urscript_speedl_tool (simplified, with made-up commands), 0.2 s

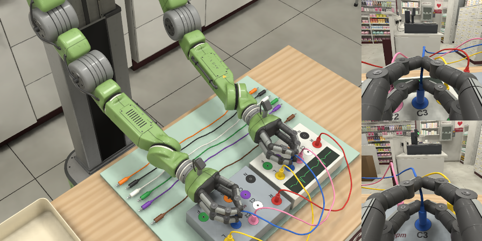R 123 966 569, 71 1 -71, -71 1 -71, 0, tips 19 -4 145, 18 6 145, -18 8 146, -18 -7 146. L 281 968 740, 52 1 -85, -85 0 -52, 0, tips 18 5 145, 18 -5 145, -18 -9 147, -18 8 146. Base. Camera 1082, -1 75 67, 100 1 0

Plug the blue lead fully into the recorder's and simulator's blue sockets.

right: speedl(in_tool([-0.046, 0.000, -0.003, 0.00, 0.00, 0.00]), a=5)
right: rq_move(255)
right: set_thumb([0.000, 0.000, 0.000])
right: set_index([0.000, 0.000, 0.000])
right: set_middle([0.000, 0.000, 0.000])
right: set_ring([0.000, 0.000, 0.000])
left: speedl(in_tool([-0.044, 0.000, -0.004, 0.00, 0.00, 0.00]), a=5)
left: rq_move(254)
left: set_thumb([0.000, 0.000, 0.000])
left: set_index([0.000, 0.000, 0.006])
left: set_middle([0.000, 0.000, 0.000])
left: set_ring([0.000, 0.000, 0.000])
set_base([0.000, 0.000, 0.00])
